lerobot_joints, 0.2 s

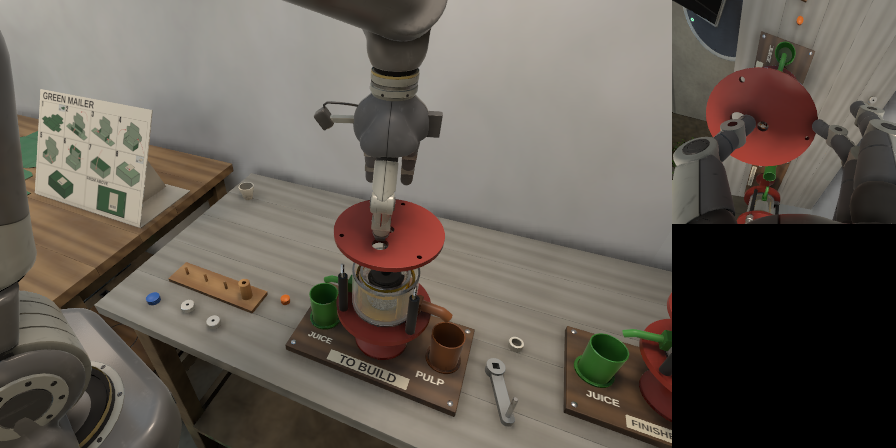R joints 5 11 -13 101 -21 83 -72, 528 -136 301, -1 1 -100, 87 49 0, 78, tips 0 -52 176, 30 95 176, 0 50 178, -30 95 176. Torso joints 703. Base. Camera 98 -404 658, 60 51 -61, 63 -77 -3
{"j1.pos": 4.8, "j2.pos": 10.8, "j3.pos": -13.3, "j4.pos": 100.6, "j5.pos": -20.6, "j6.pos": 82.5, "j7.pos": -71.7, "grip.pos": 51, "thumb_x.pos": 0.0, "thumb_y.pos": -51.5, "thumb_z.pos": 176.3, "index_x.pos": 30.3, "index_y.pos": 94.8, "index_z.pos": 175.9, "middle_x.pos": 0.0, "middle_y.pos": 50.0, "middle_z.pos": 178.1, "ring_x.pos": -30.3, "ring_y.pos": 95.5, "ring_z.pos": 175.7, "t1.pos": 703.5, "forward.pos": 0.0, "left.pos": 0.0, "turn_left.pos": 0.0}

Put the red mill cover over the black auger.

{"j1.pos": 4.7, "j2.pos": 11.0, "j3.pos": -13.2, "j4.pos": 100.9, "j5.pos": -20.5, "j6.pos": 82.0, "j7.pos": -71.4, "grip.pos": 41, "thumb_x.pos": 0.0, "thumb_y.pos": -27.0, "thumb_z.pos": 171.6, "index_x.pos": 30.3, "index_y.pos": 95.7, "index_z.pos": 175.7, "middle_x.pos": 0.0, "middle_y.pos": 13.5, "middle_z.pos": 170.0, "ring_x.pos": -30.3, "ring_y.pos": 95.1, "ring_z.pos": 175.8, "t1.pos": 703.6, "forward.pos": 0.0, "left.pos": 0.0, "turn_left.pos": 0.0}
